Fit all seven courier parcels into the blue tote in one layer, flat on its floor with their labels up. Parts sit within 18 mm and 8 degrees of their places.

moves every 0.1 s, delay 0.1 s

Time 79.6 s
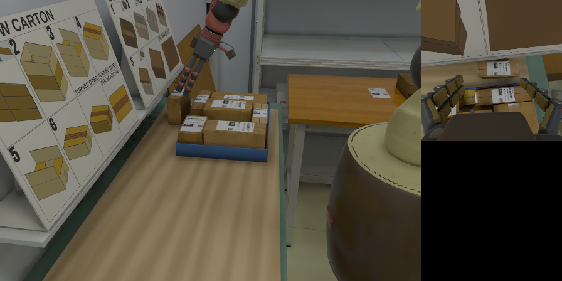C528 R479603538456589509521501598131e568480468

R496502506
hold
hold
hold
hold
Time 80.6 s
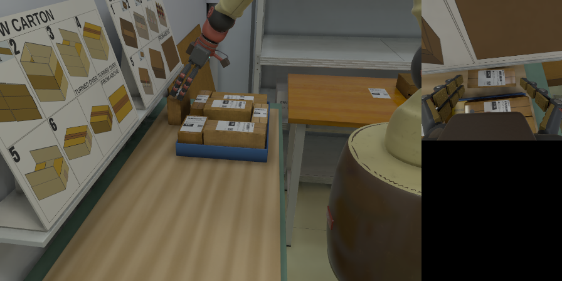C528 R474610543452587510521501598131e565487472

R497505500
R501500499
hold
hold
hold
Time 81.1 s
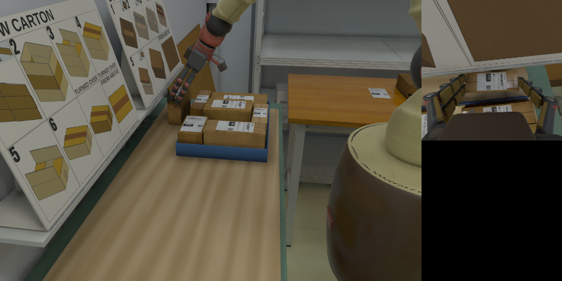C528 R473612543452587510521501598121e563489473

hold
R504496497501498503500
R507491495503497507500
R512482492505496510500
R515471490505496512500
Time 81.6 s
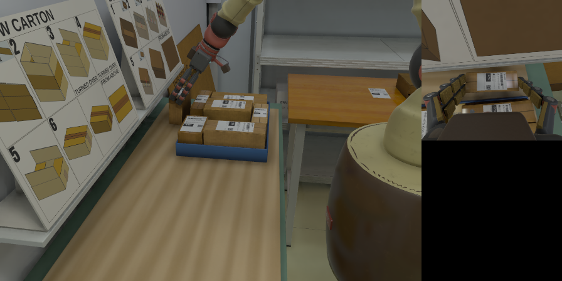C528 R475611542446583511519499598121e566489472

R516459487504497511500
R515452486502500509500
R514452484498504503500e520476476
R514457483494508498500
R514465484491511495500
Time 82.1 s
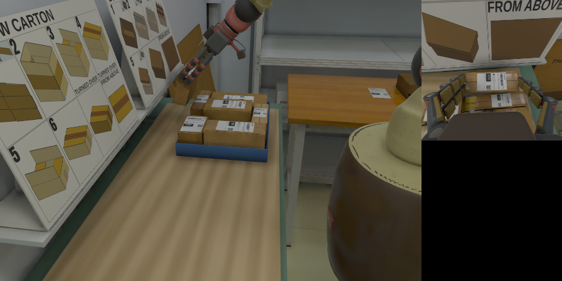C528 R483589535435575514521499598121e581481458

R514474485490512493500
R513481486490513492500
R513485486491515491500
R513490485492516492500
R513492485492516493500
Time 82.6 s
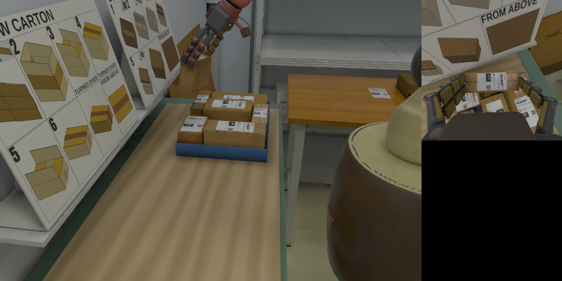C528 R490578528449585516545510589121e584465450

R513494485493516493500
R512496485495517493500
R512498485497518493500
R512498485498518494500
R513498484498518494500
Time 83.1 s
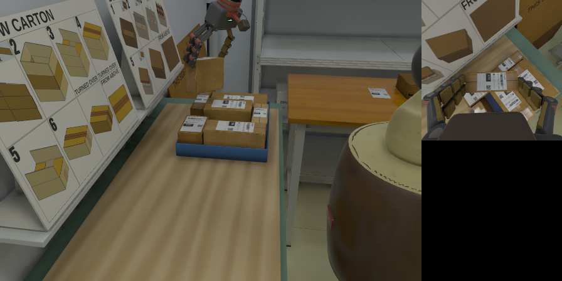C528 R496577520466592521572511569121e585458445

R513500484499518495500
R512501484501518496500
R513501484502518496500
R513501483502518497500
R512502483503518498500
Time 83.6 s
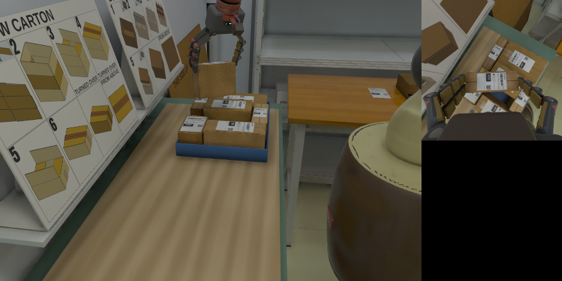C528 R503578512482593531591504540121e586455439

R513503483504518498500
R513503484505518498500
R513504483505518498500
R512505483505517499500
R512506484505516500500
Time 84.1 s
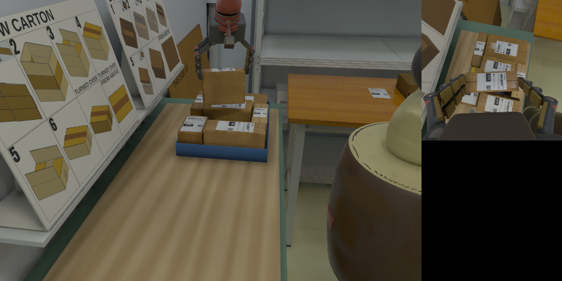C528 R510581503498591542600499507121e586457433

R511507486506515500500
R509506489505512500500
R506503493503508500500
R504500497
R502499499
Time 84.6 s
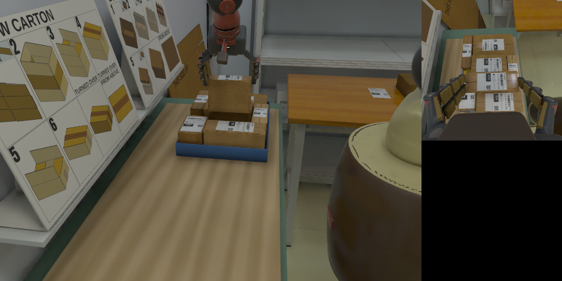C528 R514585497508587549599499485121e584460430

hold
hold
R500501499500500501500
R500505499499500501500
R501510500
R502512500
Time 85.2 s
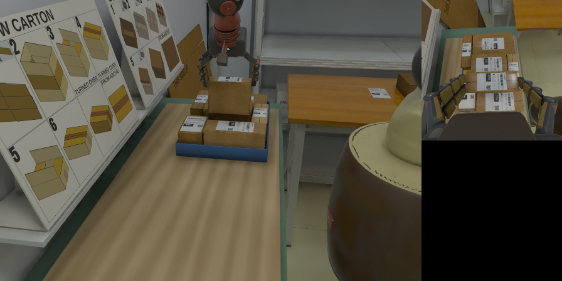C528 R514586497507587549599500485121e584460430

R502513500
R501512500
R501512499
R501514499
R501520500
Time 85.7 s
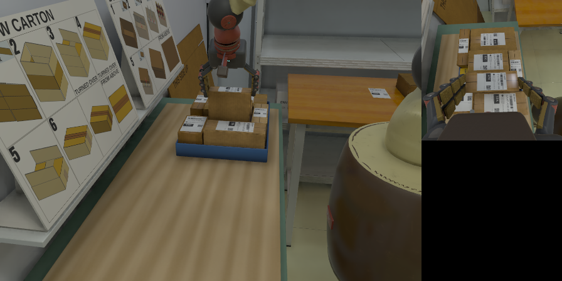C528 R514594498508587548599500485121e580463432

R501527500
R501529499
R500526499
R501517499
R502507499
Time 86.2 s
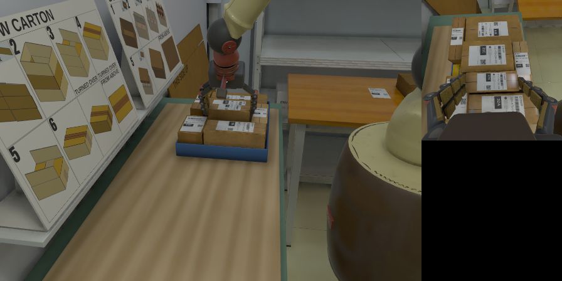C528 R514609498508587548599499485121e573470435

R501500499
hold
hold
R501500500500500500515
R501500500500500500509
hold
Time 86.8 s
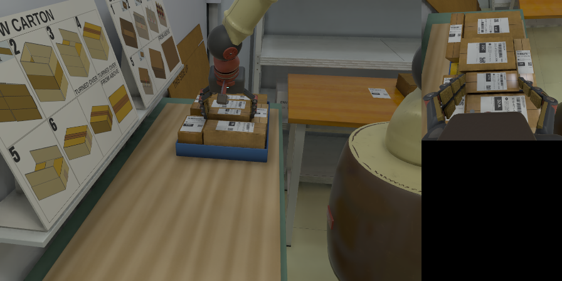C528 R514611498507587549599500485121e572471436

hold
hold
R502498499
hold
hold
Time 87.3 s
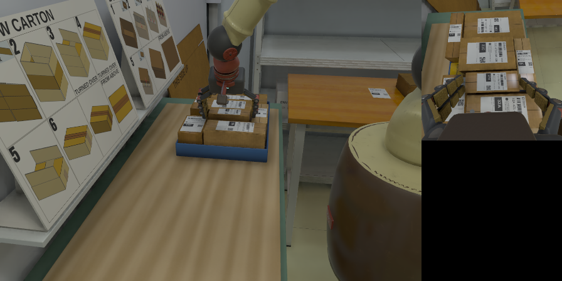C528 R514611498508587548599500485130e572471436

hold
R500491500
R499482499499500500500
R496470499499500499500
R495462498499500498500
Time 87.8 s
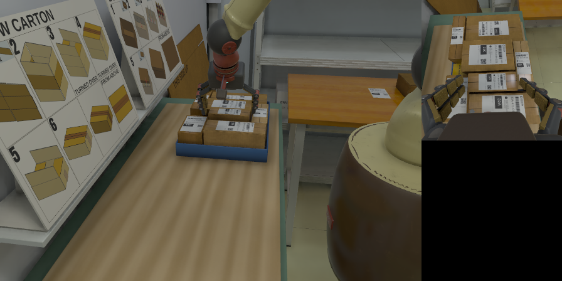C528 R514606497508587548599499486130e573470435

R496458496498501499500
R500459493497501499500
R511468487496500500500
R520478482495500502500
R522487483495500503500
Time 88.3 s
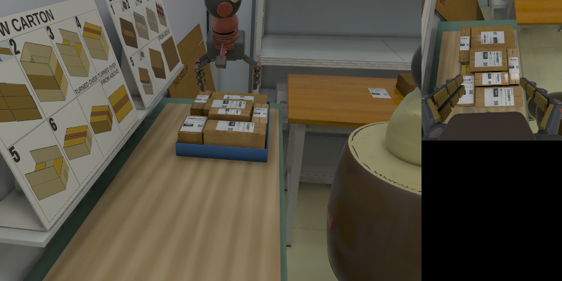C528 R515588493508590544599498486130e582460431

R517492487496500502500
R509497494
R503499499
hold
hold
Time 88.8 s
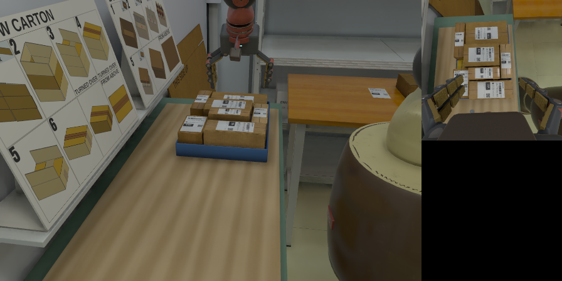C528 R520585489506592540599500486130e591457427

hold
R502498499
R502498499
hold
hold
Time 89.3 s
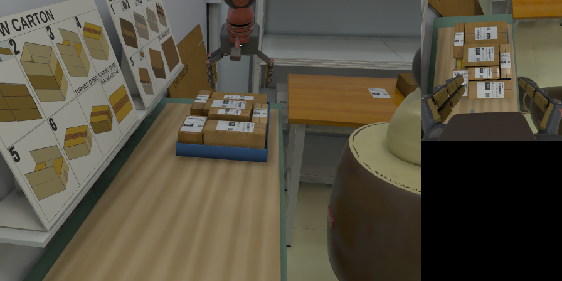C528 R521585489506592539599500486130e591456427

hold
hold
hold
hold
hold
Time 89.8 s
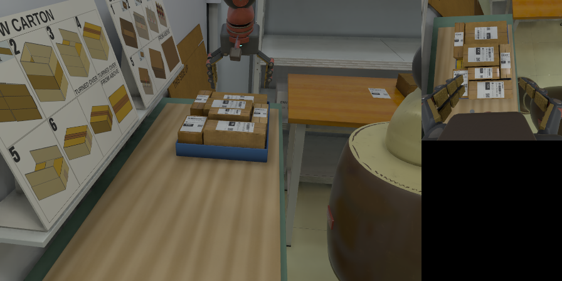C528 R521585489506592539599500486130e591456427

hold
hold
hold
hold
hold
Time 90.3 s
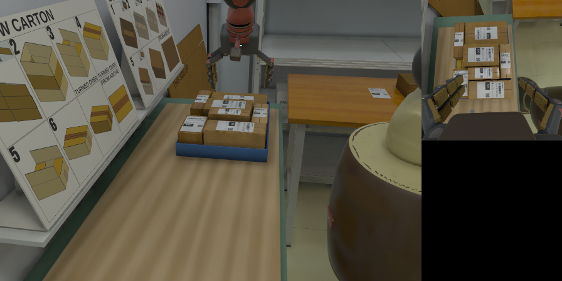C528 R521585489506592539599500486130e591456427

done
